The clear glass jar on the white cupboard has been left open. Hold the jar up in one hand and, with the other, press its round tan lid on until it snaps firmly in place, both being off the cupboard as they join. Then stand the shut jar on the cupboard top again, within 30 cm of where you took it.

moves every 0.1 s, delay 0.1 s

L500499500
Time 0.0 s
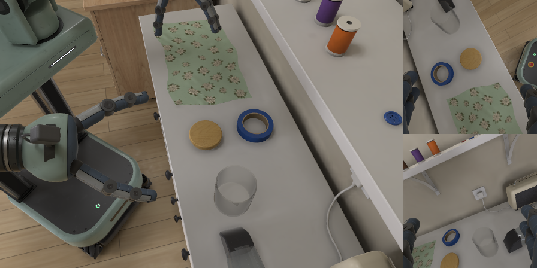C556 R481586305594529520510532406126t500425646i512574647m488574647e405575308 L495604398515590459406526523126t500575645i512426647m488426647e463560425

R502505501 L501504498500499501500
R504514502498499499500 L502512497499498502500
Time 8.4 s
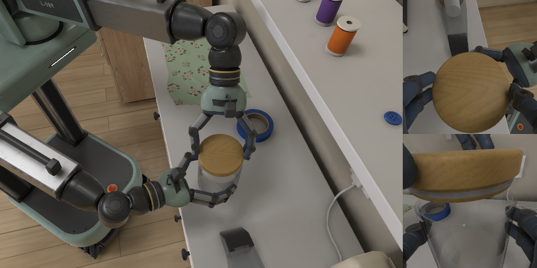C556 R513650325587521544545501411091t500443646i512551647m488552647e439630309 L515630328501584446400500498091t500557646i512449647m488448647e493581373

R499498500
hold
hold
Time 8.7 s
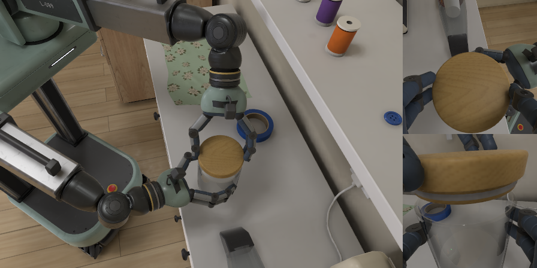C556 R513650325587521545545501411091t500443646i512551647m488552647e439629309 L515630327501584446400500498091t500557646i512449647m488448647e493581372

hold
L500500501
L500502501
L500504501
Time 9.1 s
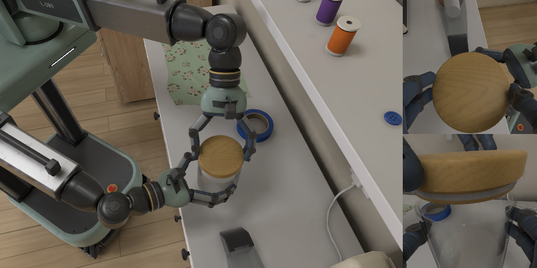C556 R513650325587521545545501411091t500443646i512551647m488552647e439629309 L515630327501584446400500498091t500557646i512449647m488448647e493582372

L500506500
L500507500
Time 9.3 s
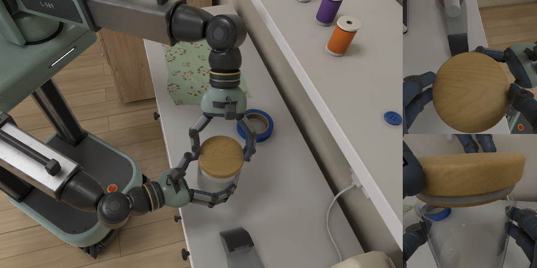C556 R513650325587521545545501411091t500443646i512551647m488552647e439629309 L515631327501584446400500498091t500557646i512449647m488448647e493582373

L500508500
L499508501
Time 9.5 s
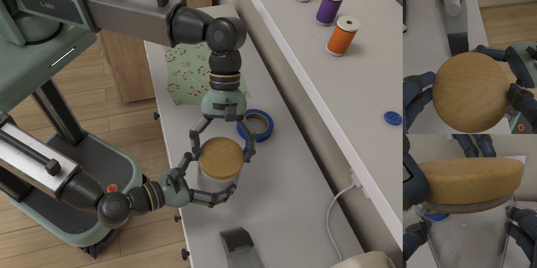C556 R513650325587521545545501411091t500443646i512551647m488552647e439629309 L515632327501584446400500498091t500557646i512449647m488448647e493583372

L499508501
L499509500
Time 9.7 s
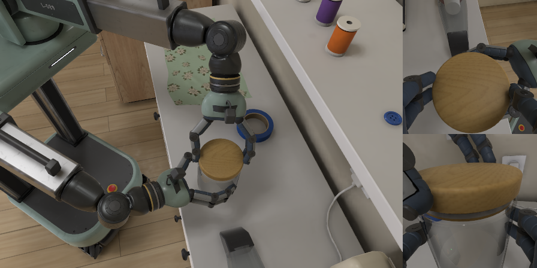C556 R513650325587521545545501411091t500443646i512551647m488552647e439629309 L515634327501584446400500498091t500557646i512449647m488448647e493585373

L500510500
L500511500
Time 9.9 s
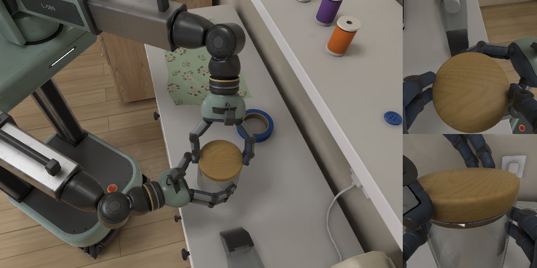C556 R513650325587521545545501411091t500443646i512551647m488552647e439629309 L515635327501584446400500498091t500557646i512449647m488448647e493586373

L499512501
L499512501
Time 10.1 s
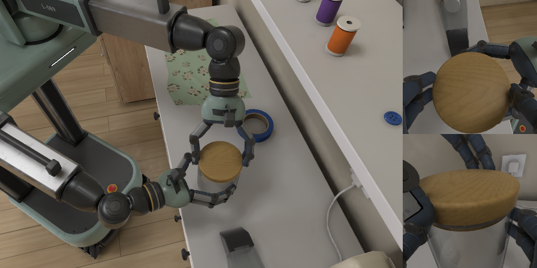C556 R513650325587522544545501411091t500443646i512552647m488552647e439630309 L515636327501584446400500498091t500557646i512449647m488449647e493587373

L499512500
R499493500500500499500 L499511500
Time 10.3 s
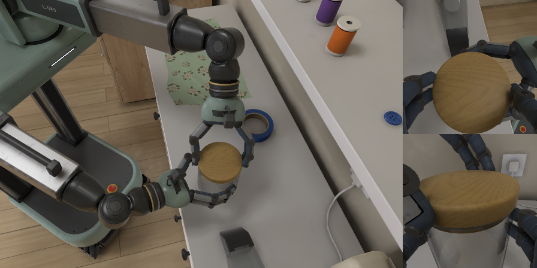C556 R513651325587522544545501411091t500443646i512551647m488552647e439630309 L515638327501584445400500498091t500558645i512449647m488449646e493588373

L499509500
L499505500
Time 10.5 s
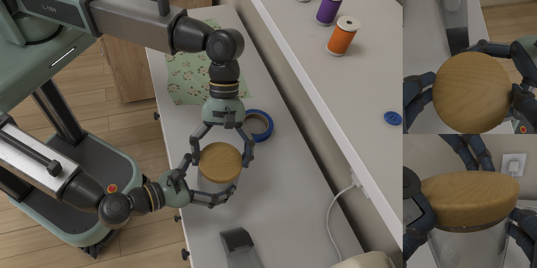C556 R513651325587522544545500411091t500443646i512551647m488552647e439630309 L515638327501584445400500498091t500558645i512449646m488449646e493589373

L499502500
L499499500
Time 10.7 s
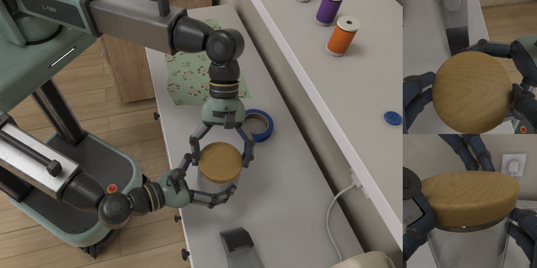C556 R513651325587522544545500411091t500443646i512551647m488552647e439630309 L515638327501584445400500498091t500558645i512450646m488449646e493588373

L498498500
hold
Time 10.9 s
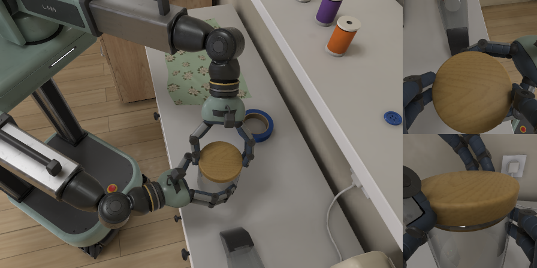C556 R513650325587521544545500411091t500443646i512551647m488552647e439630309 L515637328501584445400500498091t500558645i512450646m488449646e493587373

hold
hold
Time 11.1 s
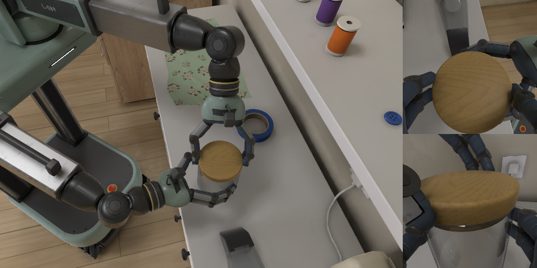C556 R513650325587521544545500411091t500443646i512551647m488552647e439630309 L515636328501584446400500498091t500558645i512449646m488449646e493587373

L499499500
L499497500
L499496500
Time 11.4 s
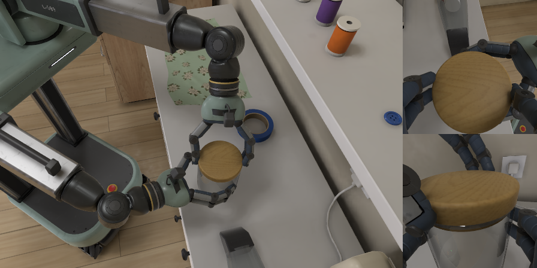C556 R513650325587521544545500411091t500443646i512551647m488552647e439629309 L515636328501584446400500498091t500558645i512450646m488449646e493587373

L499496500
hold
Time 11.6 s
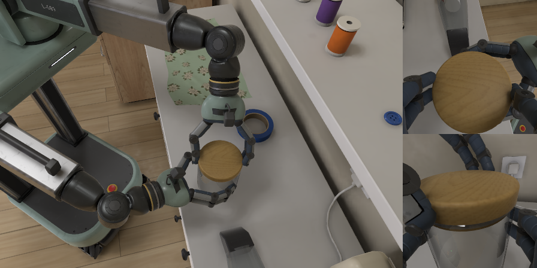C556 R513649325587521544545500411091t500443646i512551647m488551647e439629309 L515636328501584446400500498091t500558645i512450647m488449646e493587373

hold
hold
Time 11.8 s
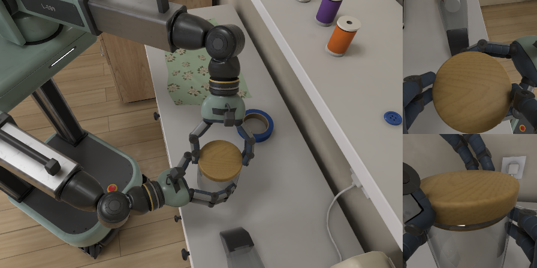C556 R513649325587521544545500411091t500443645i512551647m488551647e439629309 L515636327501584446400500498092t500558645i512449647m488449646e492586373

Lt500481501i500514500m500514500
Lt500499500i500500501m500500501
Lt500502500i500498500m500498500
Lt500504500i500496500m500497500
Lt500508500i500490500m500490500
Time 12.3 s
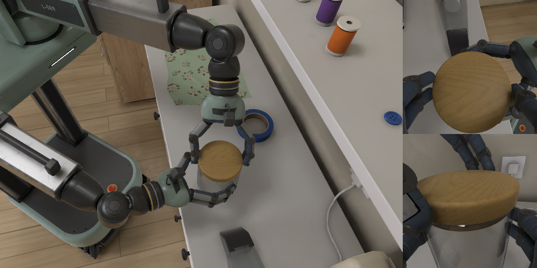C556 R513649325587521544545500411091t500443645i512551647m488551647e439629309 L515636327501584446400500498095t500560645i512447647m488447647e492586373

L500499500t500511499i500486499m500484499
Lt500506500i500489500m500488500
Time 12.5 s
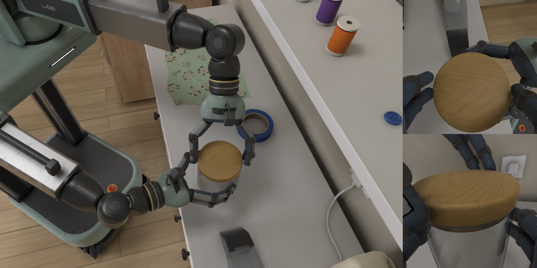C556 R513650325587521544545500411091t500443645i512551647m488551647e439630309 L515635327501584446400500498103t500563645i512444647m488444647e493586373

Lm500495500
Lt500499501
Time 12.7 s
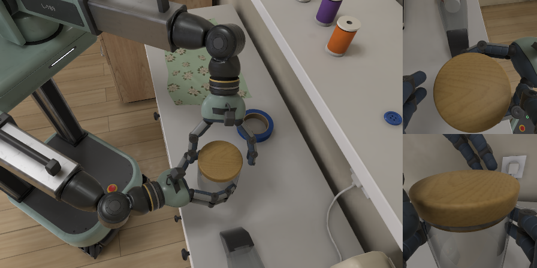C556 R513650325587521545546500411091t500443645i512551647m488551647e439630309 L515635327501584446400500498120t500570645i512433647m488432647e493586373

Lt500499500
R499501500 L499496502t500499500
R499508500 L499491506
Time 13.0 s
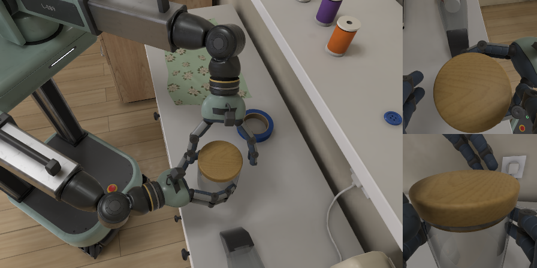C556 R513650325587521545546500411091t500443645i512551647m488551647e439630309 L515635327501584446400500498119t500569646i512433647m488433647e493586373

R499515500 L497486512
R500520500 L494483518
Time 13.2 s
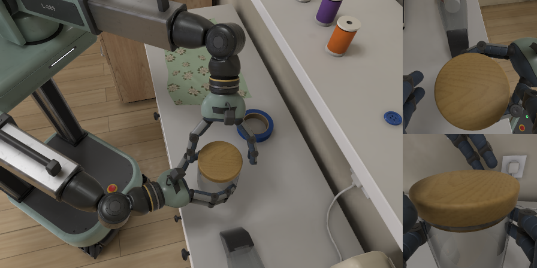C556 R513651325587521545546500411091t500443645i512551647m488551647e439630309 L515634328501584446400500498119t500568645i512433647m488433647e493585373

R500522500 L489483523
R500521500 L484487527
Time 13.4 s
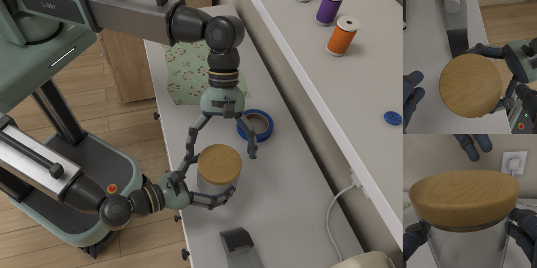C556 R513654325587521545546500411091t500443645i512551647m488551647e439634309 L514632331501584446400500498119t500568645i512433647m488433647e492583376

R499520500 L480492528
R499517500 L480495528
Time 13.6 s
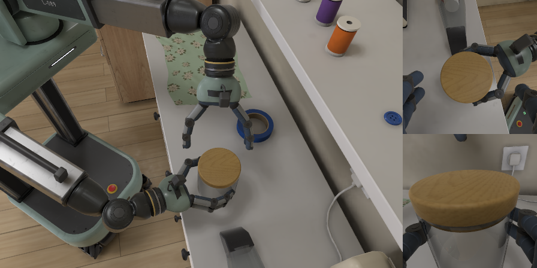C556 R513659325587521545546500411091t500443645i512551647m488551647e439639309 L511629336501584446400500498119t500568645i512433647m488433647e487581382

R499515500 L482496525
R499512500 L483497522
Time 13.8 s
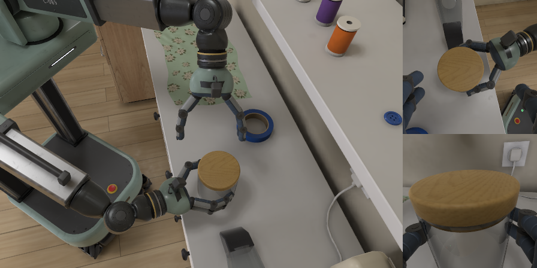C556 R513663325587521545546500411091t500443645i512551647m488551647e439641309 L507628341501584446400500498119t500568645i512433647m488433647e484581386

R499510500 L485498519
R499508500 L488498516
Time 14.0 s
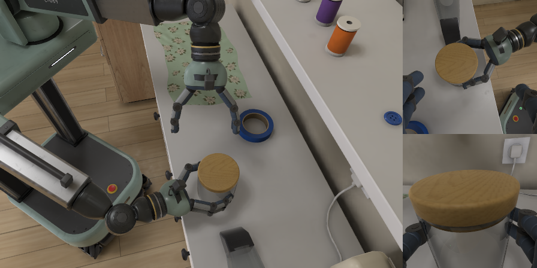C556 R513665325587521545545500411091t500443645i512551647m488551647e439643309 L505628345501584446400500498119t500568645i512433647m488433647e481581389

R500505500 L491499511
R500502500 L495499506
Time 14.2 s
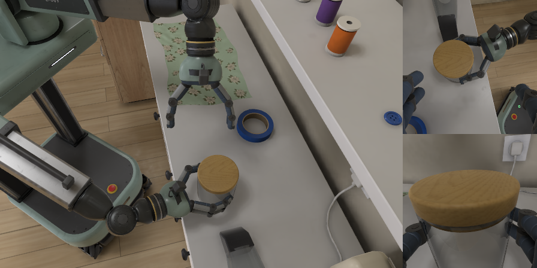C556 R513667325587521545546500411091t500443645i512551647m488551647e439644309 L503628347501584446400500498119t500568645i512433647m488433647e480581390

hold
hold
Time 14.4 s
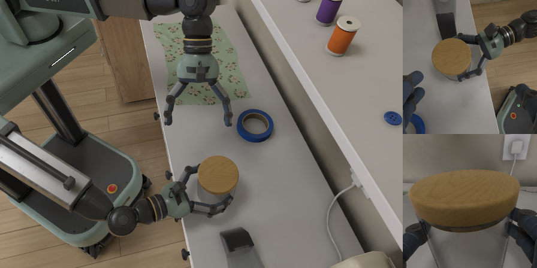C556 R513667325587521545546500411091t500443645i512551647m488551647e440645309 L502628349501584446400500498119t500568645i512433647m488433647e479581392

hold
Rt500526500i500478499m500478499
R500500500t500509501i500492500m500492500
Rt500499500i500501500m500501500
Rt500497500i500503500m500503500
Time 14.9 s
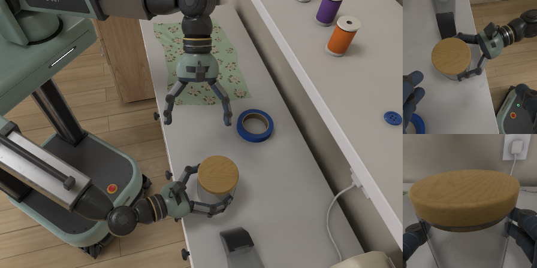C556 R513667325587521544545500411092t500442646i512552647m488552647e440645309 L502628349501584446400500498119t500568645i512433647m488433647e479581392

Rt500496500i500505500m500505500
Rt500489500i500516500m500516500
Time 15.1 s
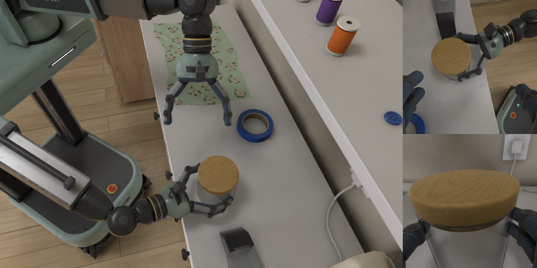C556 R513667325587521545545500411096t500440645i512553647m488554647e440645309 L502628349501584446400500498119t500568645i512433647m488433647e479581392

Rt500490500i500514500m500514500
Rt500494500
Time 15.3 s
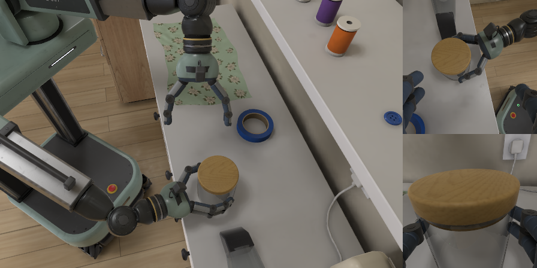C556 R513667325587521545545500411113t500433646i512563647m488563647e440645309 L502628349501584446400500498119t500568645i512433647m488433647e479581392

Ri500502500m500502500
Rt500501500
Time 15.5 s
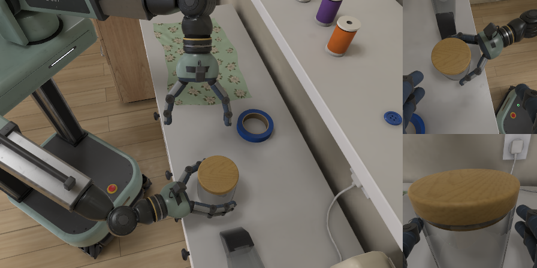C556 R513667325587521545545500411121t500430645i512568647m488568647e440645309 L502628349501584446400500498119t500568645i512433647m488433647e479581392

R498498499
R491497496
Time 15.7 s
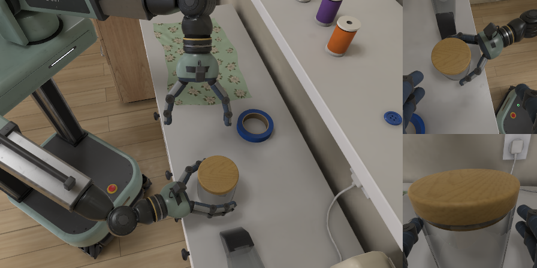C556 R513667325587521545545500411121t500431645i512568647m488568647e440645309 L502628349501584446400500498119t500568645i512433647m488433647e479581392

R483495492
R472492487
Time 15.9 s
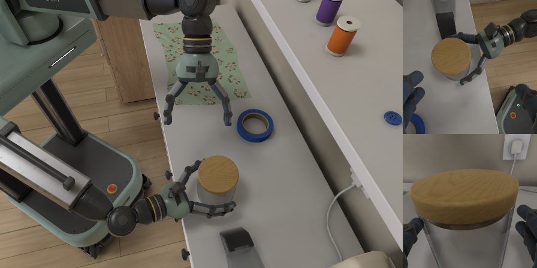C556 R512667324587521544545500411120t500431645i512568647m488568647e437644308 L502628349501584446400500498119t500568645i512433647m488433647e479581392

R464489483
R460485480
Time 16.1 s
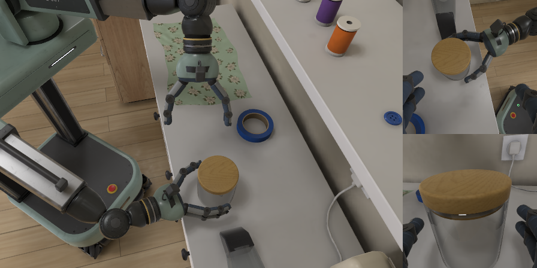C556 R508666323587521544545500411120t500431645i512568647m488568647e435643307 L502628349501584446400500498119t500568645i512433647m488433647e479581392

R459481480
R463479481
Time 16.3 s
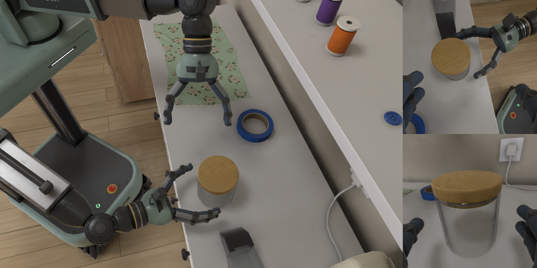C556 R501664319587521544545500411120t500431645i512568647m488568647e429641304 L502628349501584446400500498119t500568645i512433647m488433647e479581392

R467479483
R473481486
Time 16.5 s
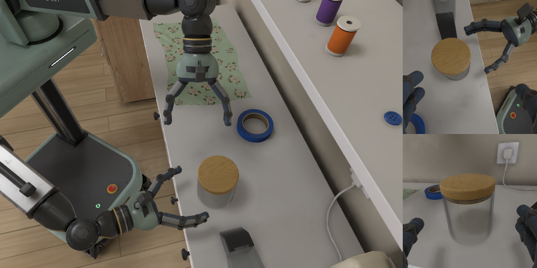C556 R493659315587521544545500411120t500431645i512568647m488568647e420637301 L502628349501584446400500498119t500568645i512433647m488433647e479581392

R478484489
R486489494
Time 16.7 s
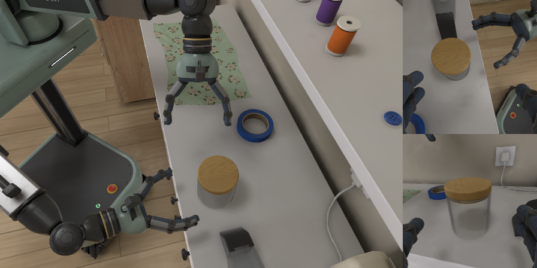C556 R488656312587521544545500411120t500431645i512568647m488568647e416634300 L502628349501584446400500498119t500568645i512433647m488433647e479581392

hold
hold
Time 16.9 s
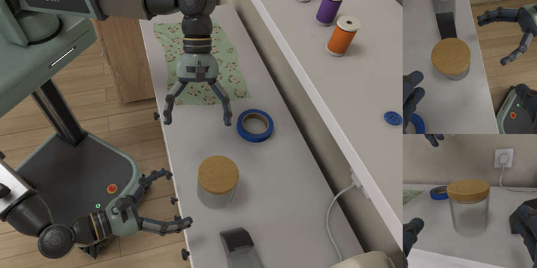C556 R486655311587521544545500411120t500431645i512568647m488568647e415633299 L502628349501584446400500498119t500568645i512433647m488433647e479581392

hold
hold
